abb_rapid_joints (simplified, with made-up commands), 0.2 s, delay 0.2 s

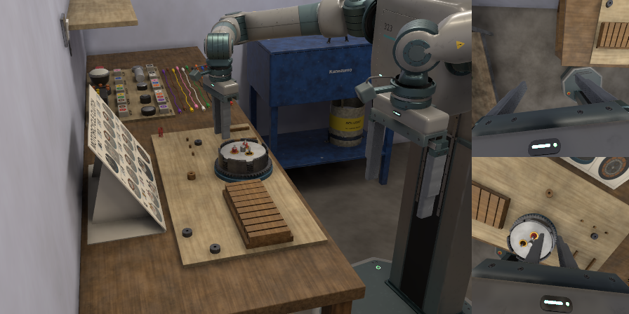R joints 71 55 -73 121 -99 96 57, 510 -288 924, 0 0 -100, 11 -99 0, 34. L joints -26 121 27 124 112 -73 45, 455 392 1080, 0 0 -100, 0 -100 0, 128. Torso joints 717. Base. Camera 1021 977 1552, -36 -81 -46, -91 41 -2
T_ROB_R: MoveAbsJ [70.6,55.3,-72.9,120.8,-98.9,96.2,56.9], v10, fine, tool0;
T_ROB_R: g_MoveTo 33.6;
T_ROB_L: MoveAbsJ [-26.4,120.8,27.3,124.1,111.8,-72.9,45.1], v10, fine, tool0;
T_ROB_L: g_MoveTo 128.0;
Set_torso [717.0];
Set_base [0.0,0.0,0.0];

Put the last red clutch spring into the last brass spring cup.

T_ROB_R: MoveAbsJ [69.5,62.7,-70.2,108.6,-98.4,94.2,56.8], v300, fine, tool0;
T_ROB_R: g_MoveTo 33.7;
Set_base [0.0,0.1,0.0];
